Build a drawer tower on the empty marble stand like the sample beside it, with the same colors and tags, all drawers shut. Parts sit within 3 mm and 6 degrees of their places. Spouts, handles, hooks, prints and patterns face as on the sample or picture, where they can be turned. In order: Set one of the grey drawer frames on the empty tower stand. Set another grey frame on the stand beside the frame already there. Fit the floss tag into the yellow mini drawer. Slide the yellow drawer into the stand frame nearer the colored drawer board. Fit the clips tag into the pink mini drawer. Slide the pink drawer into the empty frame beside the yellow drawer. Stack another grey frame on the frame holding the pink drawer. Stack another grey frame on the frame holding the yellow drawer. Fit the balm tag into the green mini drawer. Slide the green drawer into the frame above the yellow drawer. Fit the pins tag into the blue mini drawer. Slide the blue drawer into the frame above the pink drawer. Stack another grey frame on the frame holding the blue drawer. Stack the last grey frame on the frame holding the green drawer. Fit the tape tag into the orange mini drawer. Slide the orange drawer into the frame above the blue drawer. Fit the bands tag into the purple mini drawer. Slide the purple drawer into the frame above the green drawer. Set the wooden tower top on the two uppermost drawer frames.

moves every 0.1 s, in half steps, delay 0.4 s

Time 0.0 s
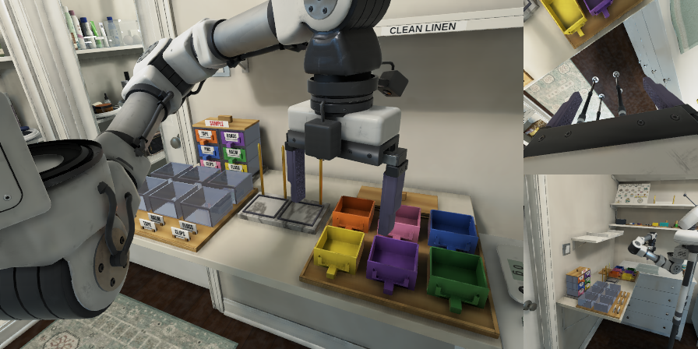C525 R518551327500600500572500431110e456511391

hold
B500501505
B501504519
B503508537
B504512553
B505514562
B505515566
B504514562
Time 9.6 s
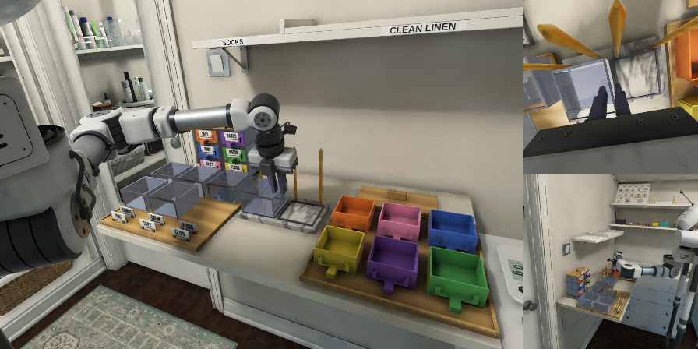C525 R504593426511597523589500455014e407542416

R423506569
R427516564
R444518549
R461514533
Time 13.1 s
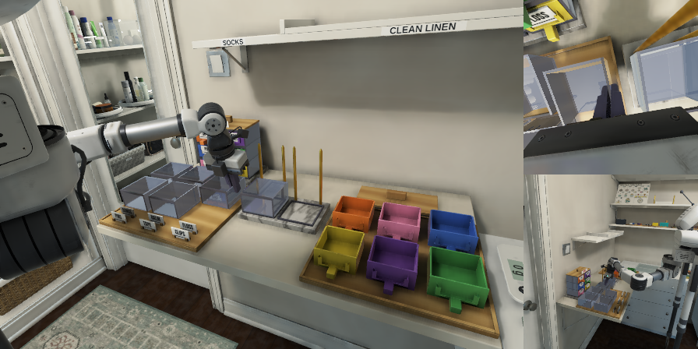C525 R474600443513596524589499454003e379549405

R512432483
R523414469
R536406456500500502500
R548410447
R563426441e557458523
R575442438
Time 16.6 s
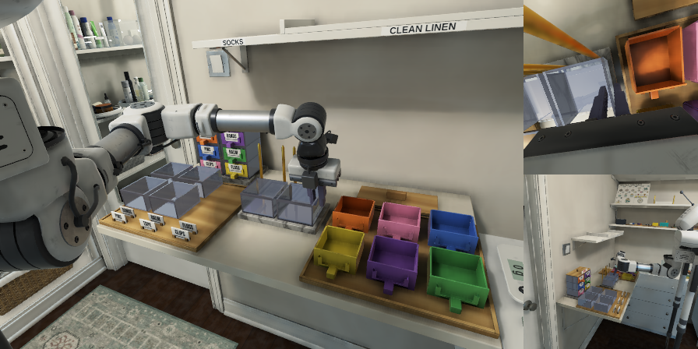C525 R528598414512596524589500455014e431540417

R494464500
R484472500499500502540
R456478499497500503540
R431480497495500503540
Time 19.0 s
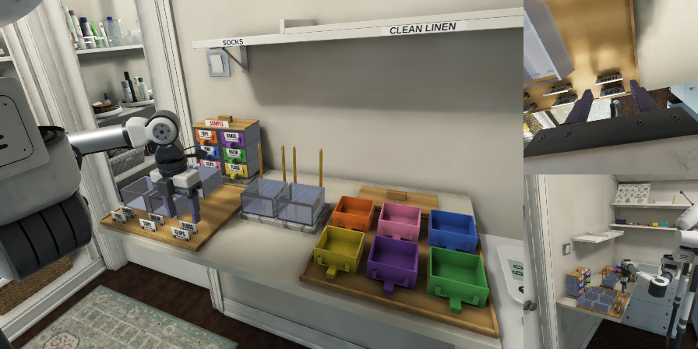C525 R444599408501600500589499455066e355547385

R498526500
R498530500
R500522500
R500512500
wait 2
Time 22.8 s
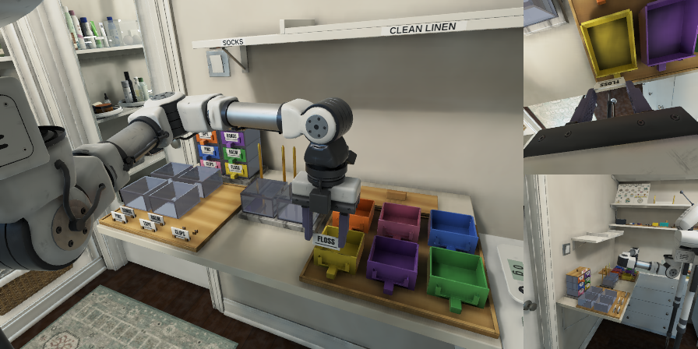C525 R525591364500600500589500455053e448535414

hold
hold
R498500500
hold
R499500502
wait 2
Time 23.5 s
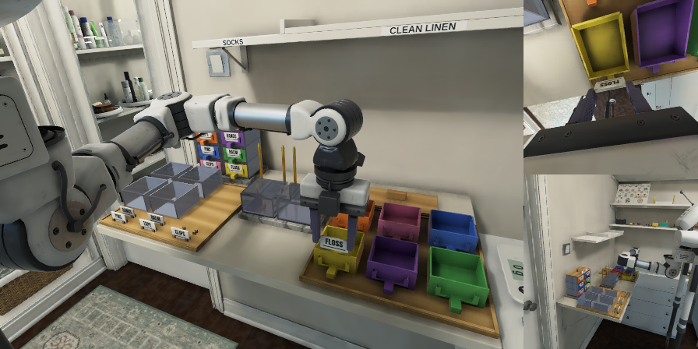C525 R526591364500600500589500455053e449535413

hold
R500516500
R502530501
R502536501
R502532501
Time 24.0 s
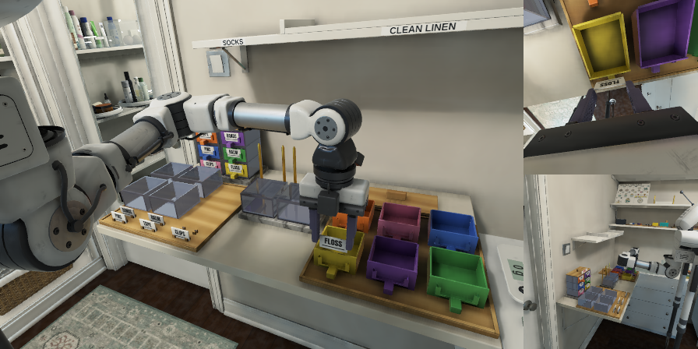C525 R526591364500600500589500455053e449535413

R500530502
R500526502
R500518500
R500510500500500500510
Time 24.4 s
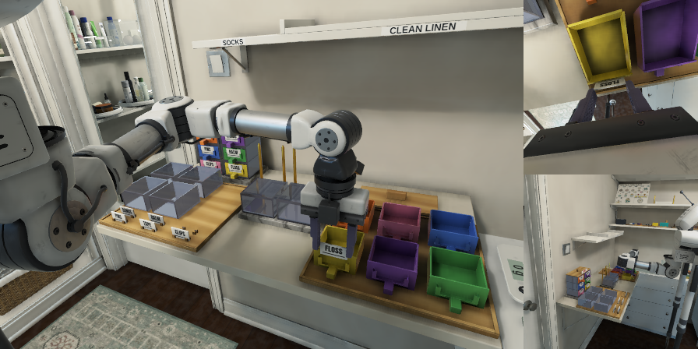C525 R526596364500600500589500455053e449538414

R500504500500500500509
R500502500
hold
hold
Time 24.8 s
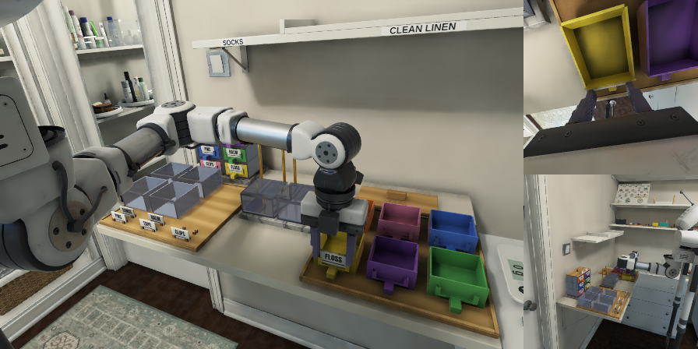C525 R526601365500600500589500455053e449540414

hold
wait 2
R496500493
R493500487500500500466
R495508487
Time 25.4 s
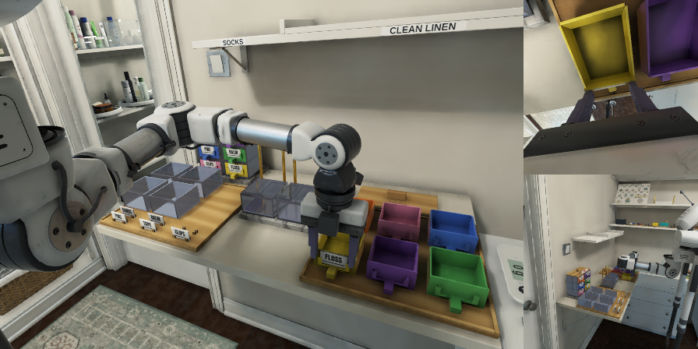C525 R526601365500600500589500455062e449540414

R499518494
R500528498
R500530502
R500526502
R500522502
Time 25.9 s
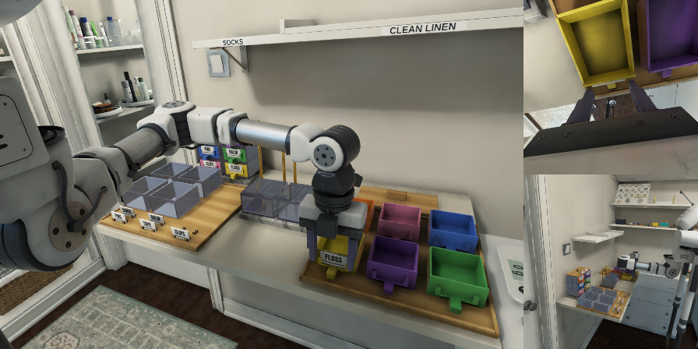C525 R525602363500600500589500455062e449541414

hold
R500504500
R500500500
R500500500500500500472
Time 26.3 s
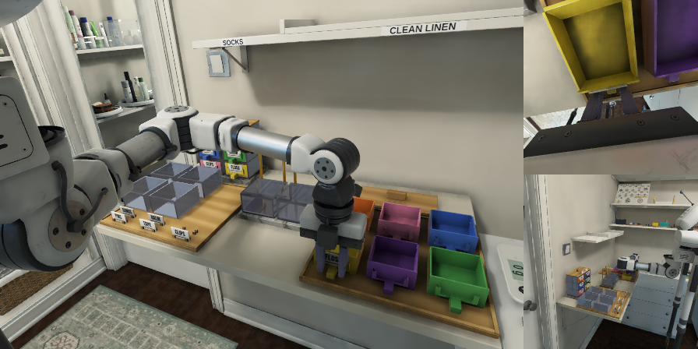C525 R525607363500600500589500455028e450543414

hold
hold
hold
hold
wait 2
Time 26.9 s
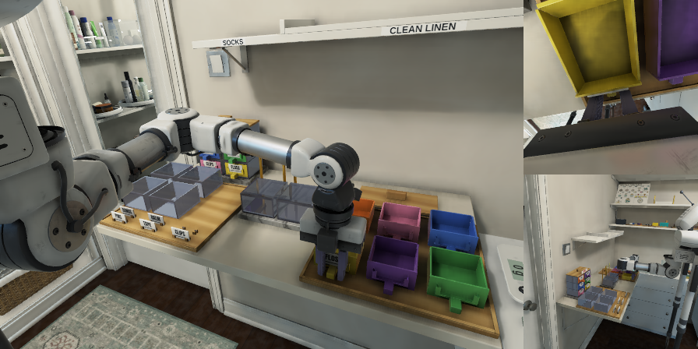C525 R525609363500600500589500455028e450544414

hold
R498488500
R493476504
R475468515
R455466526
R432472540
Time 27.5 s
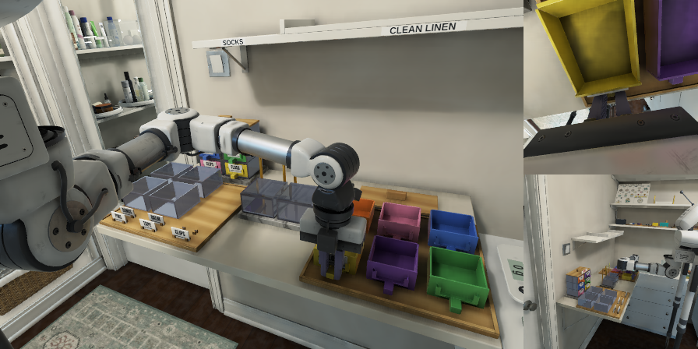C525 R525609363500600500589500455015e450544414

R416482550e393496517
R409500556e385506510
R415514555
R435518543
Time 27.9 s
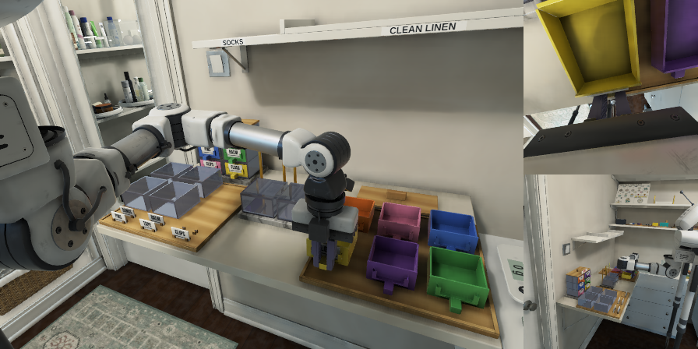C525 R520603366500600500589500455015e444541415

R456512530
R477508516
hold
hold
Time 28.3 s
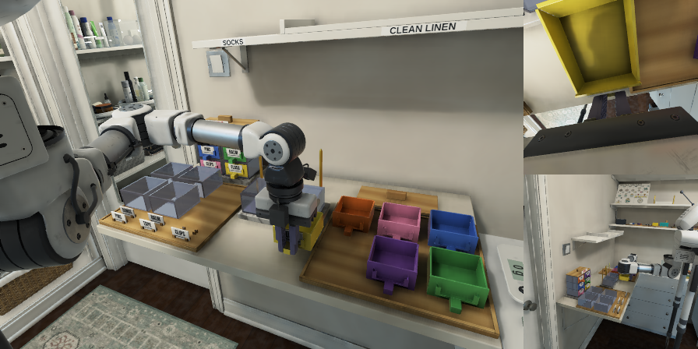C525 R503603376500600500589500455015e421541417

hold
hold
hold
R507498511
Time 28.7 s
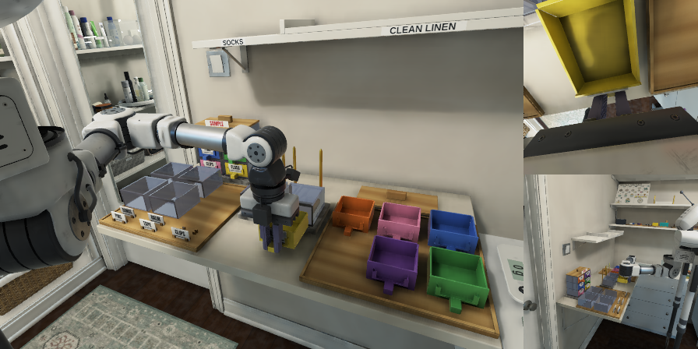C525 R497605381500600500589500455015e413542417

R512498522
R516500531
R517500535
R525500549
R533502564
R536502569502500500500
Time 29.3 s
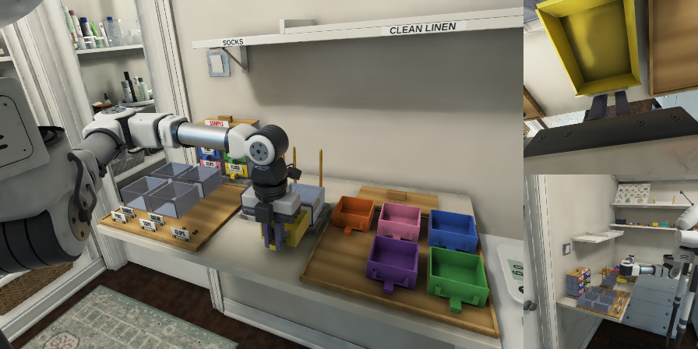C525 R499604383500600500589500455015e414542417

R533502566
R525500551
R517502535
R509502520
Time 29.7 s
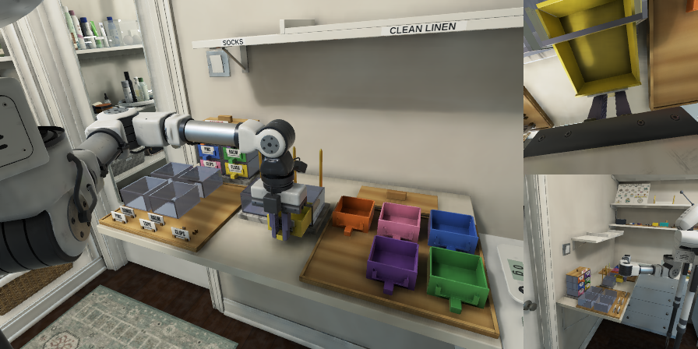C525 R504605392500600500589500455015e416542417

R505500511500500500515
hold
hold
hold
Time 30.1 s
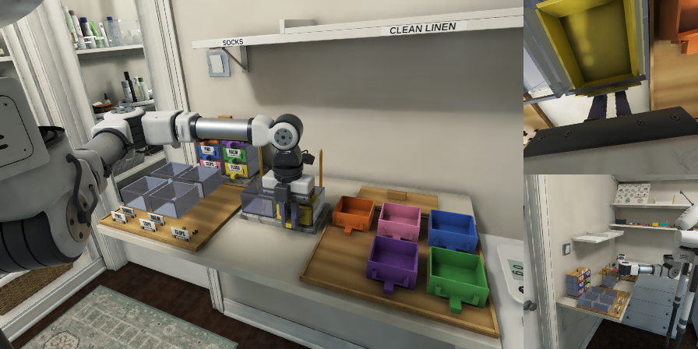C525 R509605403500600500589500455015e419542417

R500500500
hold
hold
hold
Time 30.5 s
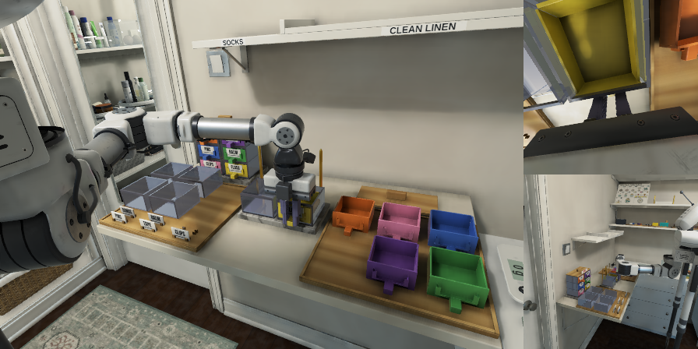C525 R510605405500600500589500455016e419542417

hold
hold
hold
R496488493
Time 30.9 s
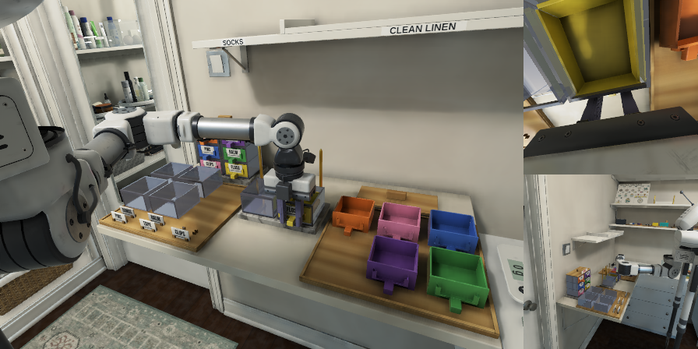C525 R510605405500600500589500455030e419542417

R490476484500500500536
R475474484
R460480489
R430486493e430498491
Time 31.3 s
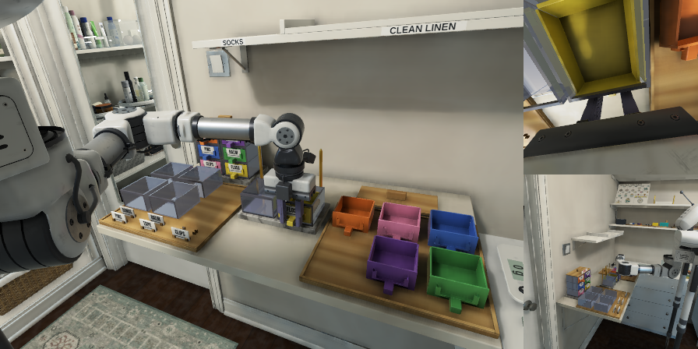C525 R510605405500600500589500455030e419542417

R406486495e401498484
R387484495e384496474
R384484496e380496464
R382490497
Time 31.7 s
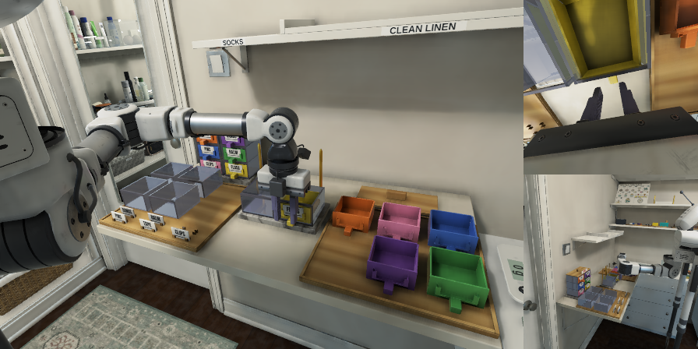C525 R505601402500600500589500455037e415540417

R382496497
R380500499
R381504501500500500500
R383508501
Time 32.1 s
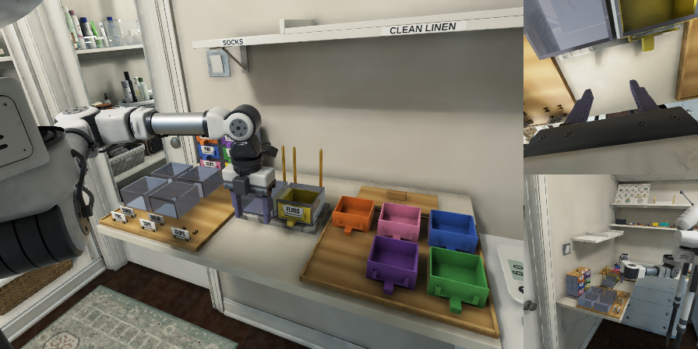C525 R481597401500600501589500455066e387539409

R391510501
R414508501
R441506503
R469502502
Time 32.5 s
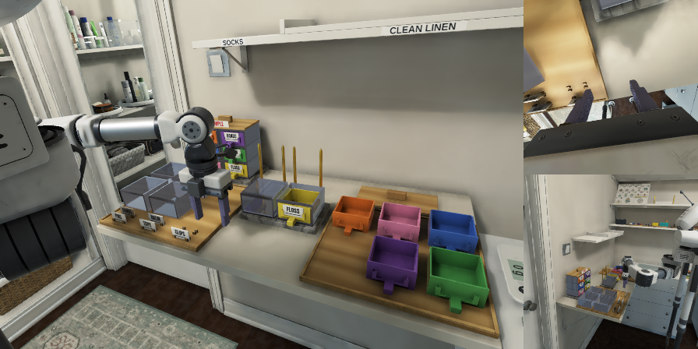C525 R457598401501600501589500455066e362541393

hold
hold
hold
R500500500
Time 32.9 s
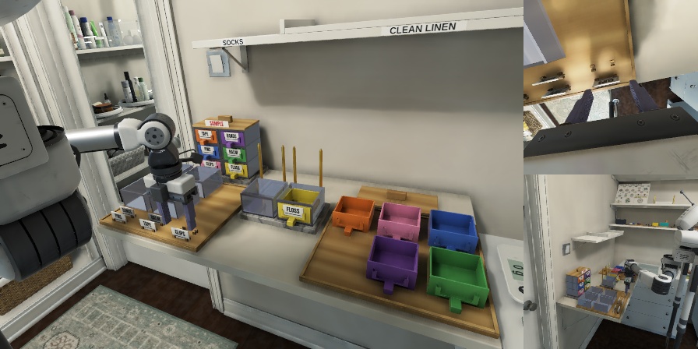C525 R441599401501600501589500455066e351542380

R500502500
R500514500
R500526500
R500528500
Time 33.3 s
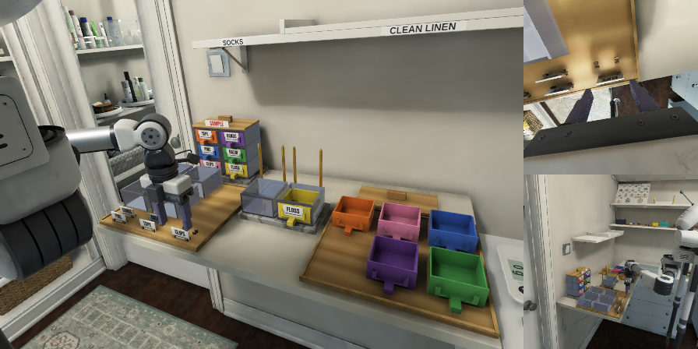C525 R440599402500600501589500455066e351542380

R500522500
R500514500
hold
R500500500
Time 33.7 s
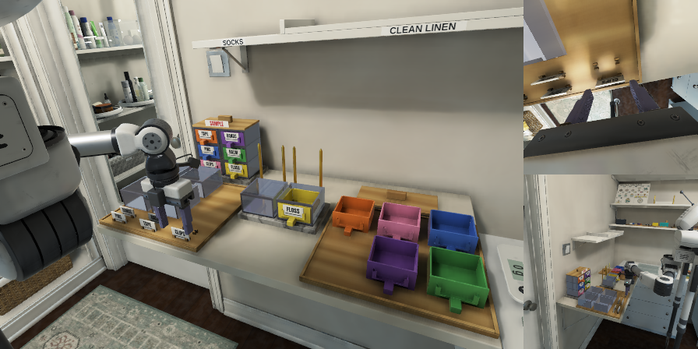C525 R440602402500600501589500455066e351543380

R500498500500500500483
hold
R500500500
hold
hold
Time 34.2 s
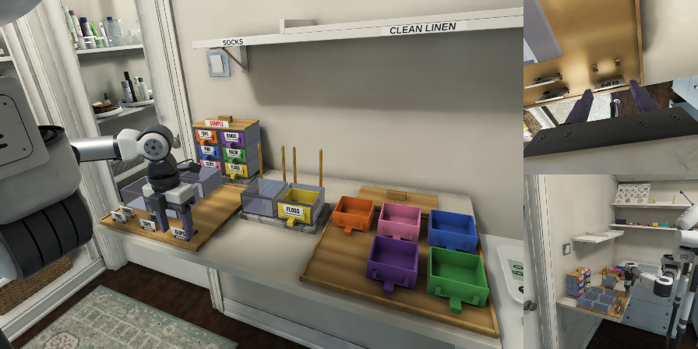C525 R440605402500600501589500455066e351545380

hold
hold
R500500500500500500495
hold
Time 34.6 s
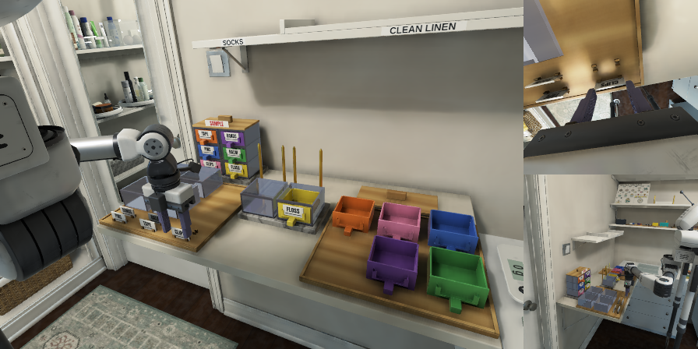C525 R440605401500600501589500455053e351545380

hold
R500488500
R504478499
R520476497
R542482496
R572484492e558494568
R596482486e581494585
R610482485
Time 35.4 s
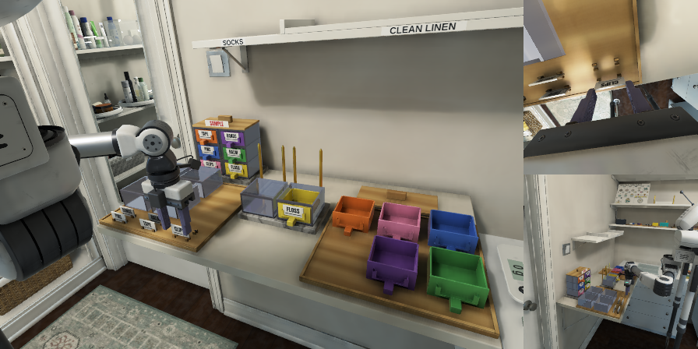C525 R442601401500600501589500455053e352543382

R613482484
R615484483
R615484483
R616484485
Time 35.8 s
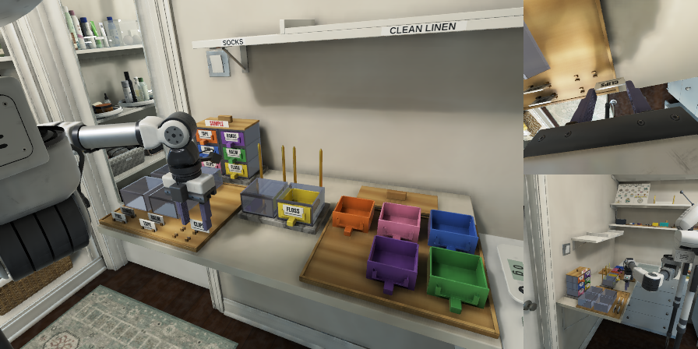C525 R459598399500600501589500455053e368541398

R614484486
R613484484
R613486484
R616486485
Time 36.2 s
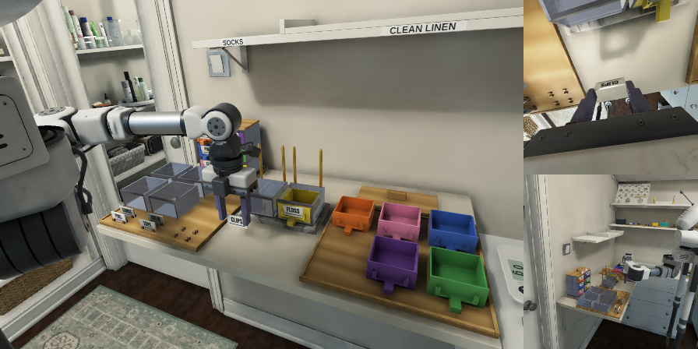C525 R480595396500600500589500455053e387538409

R614488486
R614492488
R614494488
R617496489
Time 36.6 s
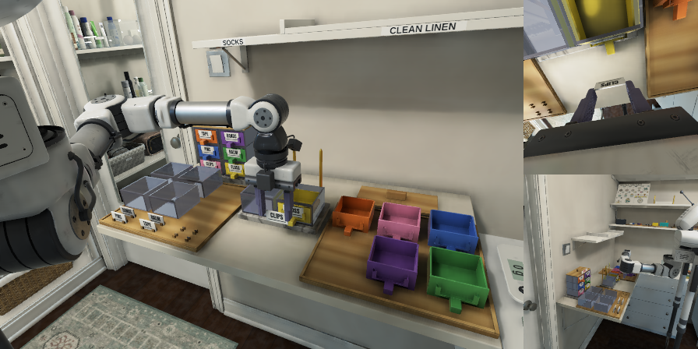C525 R503592392500600500589500455053e412535416

R617498489
R615500490500500500500
R615500490
R611504490
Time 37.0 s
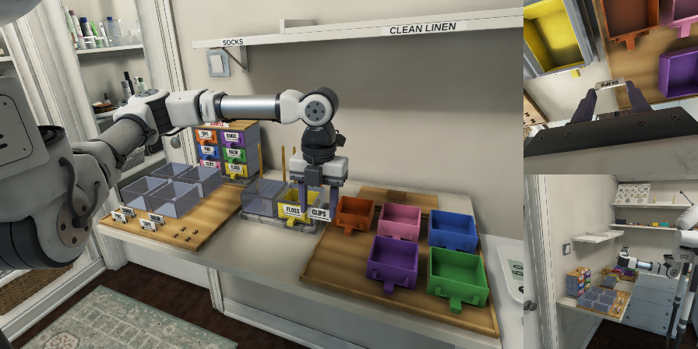C525 R527590389500600500589500455053e436533416

R605506490
R583506493
R557506496
R527504501
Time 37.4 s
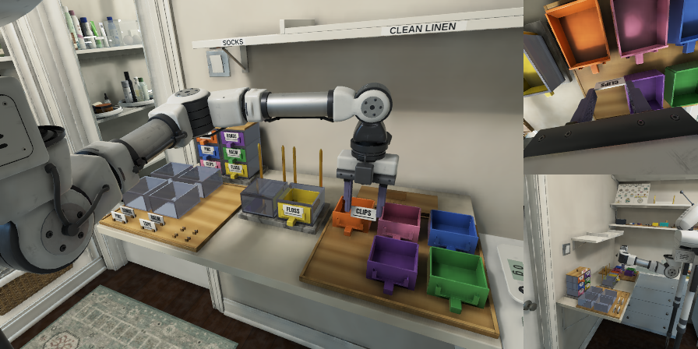C525 R550590387499600500589501455053e459534409

R509502502
hold
hold
R500516502
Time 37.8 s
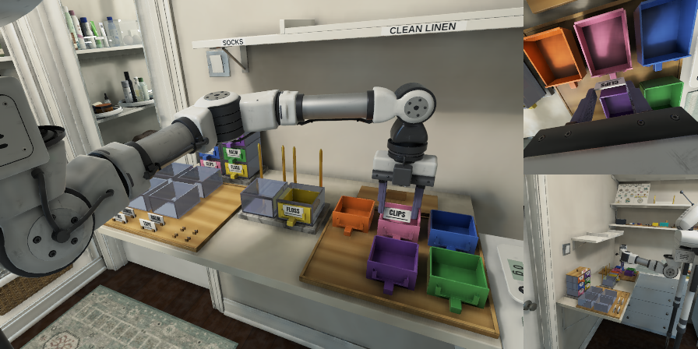C525 R566591385500600500589500455053e475535401

R503530503498500500500
R503536503
R502532501
R502530500
R500526500
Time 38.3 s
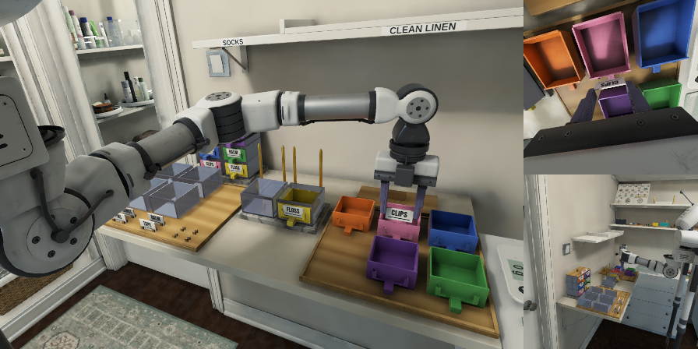C525 R566592385500600500589500455053e476536400

R500518502
R500510502500500500510
R500504500500500500509
hold
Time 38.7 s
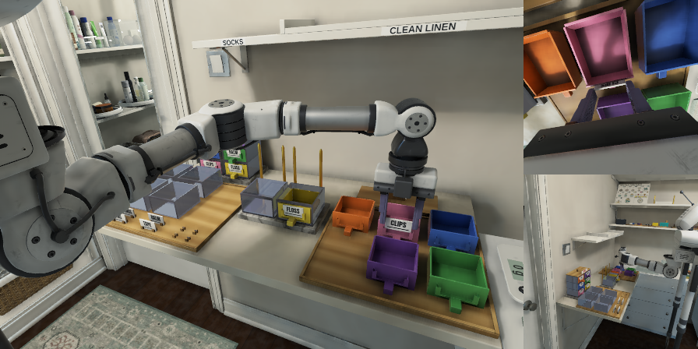C525 R567599385500600499589500455053e477539400

hold
hold
hold
hold
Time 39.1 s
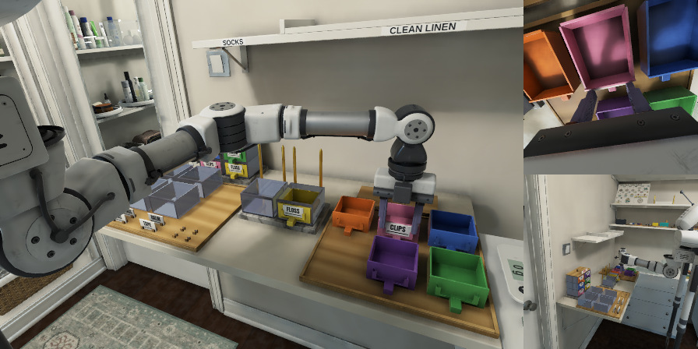C525 R567601386500600499589500455057e477541400

hold
hold
hold
R496498493
